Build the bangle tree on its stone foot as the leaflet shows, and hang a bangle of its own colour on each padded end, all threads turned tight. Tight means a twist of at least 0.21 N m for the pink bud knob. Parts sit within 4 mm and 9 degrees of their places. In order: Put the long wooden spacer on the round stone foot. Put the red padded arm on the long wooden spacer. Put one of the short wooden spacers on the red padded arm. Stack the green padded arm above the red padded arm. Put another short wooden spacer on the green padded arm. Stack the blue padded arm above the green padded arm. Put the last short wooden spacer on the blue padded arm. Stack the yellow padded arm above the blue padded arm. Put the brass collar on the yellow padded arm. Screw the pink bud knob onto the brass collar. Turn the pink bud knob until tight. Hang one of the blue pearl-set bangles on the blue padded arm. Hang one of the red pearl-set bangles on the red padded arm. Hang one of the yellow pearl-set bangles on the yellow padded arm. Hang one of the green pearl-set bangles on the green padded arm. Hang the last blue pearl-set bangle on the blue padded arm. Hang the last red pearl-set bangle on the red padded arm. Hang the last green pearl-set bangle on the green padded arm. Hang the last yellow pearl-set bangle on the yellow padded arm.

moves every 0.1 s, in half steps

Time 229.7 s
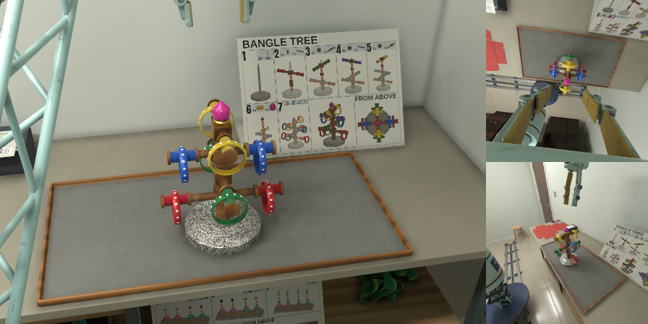C534 R491587501505596474598499518087e462489410

R501470491
R499488498498500501500
R500496500
hold
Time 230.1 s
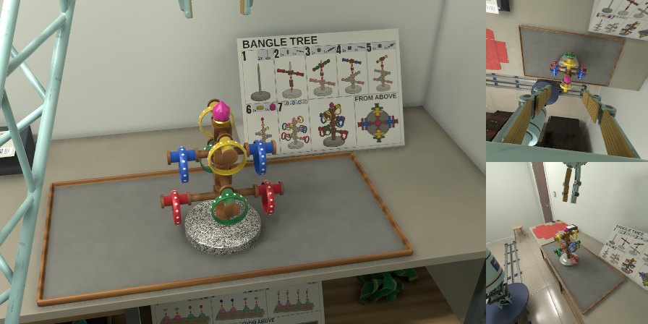C534 R491585500505596474598500518087e462488408

hold
hold
hold
hold
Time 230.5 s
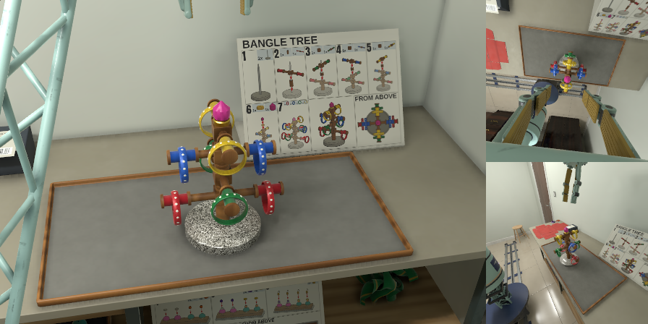C534 R491585500505596473598500518087e463488408

hold
hold
hold
hold
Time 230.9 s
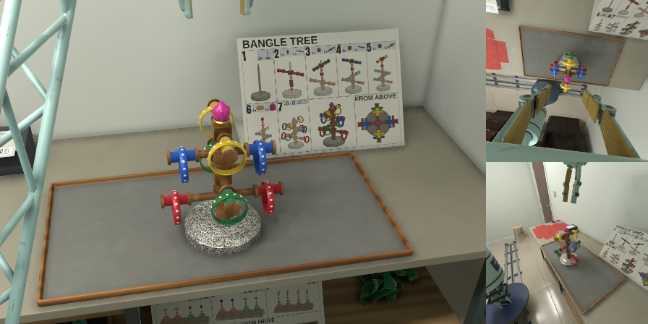C534 R491585500505596473598500518087e463488408

done
